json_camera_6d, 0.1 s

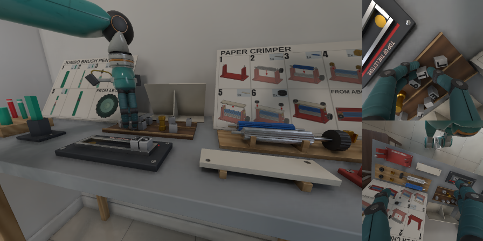R 156 -231 103, 0 97 26, -99 3 -12, 126, tips 0 -75 146, 12 74 147, -12 74 147. L -153 3 358, 1 97 26, -46 -23 86, 16, tips 0 17 146, 12 -14 146, -12 -17 147. Base. Camera 926, 0 -97 -26
{"right": {"position": [0.156, -0.231, 0.103], "rotation": [0.126, 0.256, -0.959, -0.992, 0.032, -0.122], "gripper": 0.126, "thumb": [0.000, -0.075, 0.146], "index": [0.012, 0.074, 0.147], "middle": [-0.012, 0.074, 0.147]}, "left": {"position": [-0.153, 0.003, 0.358], "rotation": [-0.886, 0.128, -0.446, -0.464, -0.226, 0.857], "gripper": 0.016, "thumb": [0.000, 0.017, 0.146], "index": [0.012, -0.014, 0.146], "middle": [-0.012, -0.017, 0.147]}, "base": [0.000, 0.000, 0.000]}

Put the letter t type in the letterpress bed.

{"right": {"position": [0.156, -0.231, 0.103], "rotation": [0.126, 0.255, -0.959, -0.992, 0.032, -0.122], "gripper": 0.126, "thumb": [0.000, -0.075, 0.146], "index": [0.012, 0.074, 0.147], "middle": [-0.012, 0.074, 0.147]}, "left": {"position": [-0.153, -0.002, 0.357], "rotation": [-0.886, 0.124, -0.447, -0.464, -0.225, 0.857], "gripper": 0.000, "thumb": [0.000, 0.010, 0.142], "index": [0.012, -0.010, 0.144], "middle": [-0.012, -0.010, 0.144]}, "base": [0.000, 0.000, 0.000]}
